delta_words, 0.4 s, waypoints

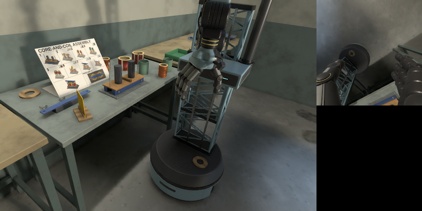R 195 341 687, 0 100 -1, -95 0 -30, 140, tips 0 -83 176, 30 80 178, 0 81 178, -30 81 178. Base. Camera 1394, 4 53 85, 100 -8 0

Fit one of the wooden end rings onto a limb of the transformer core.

R left 1 tipaway 0 close 1t500500500i500499500 B505500511
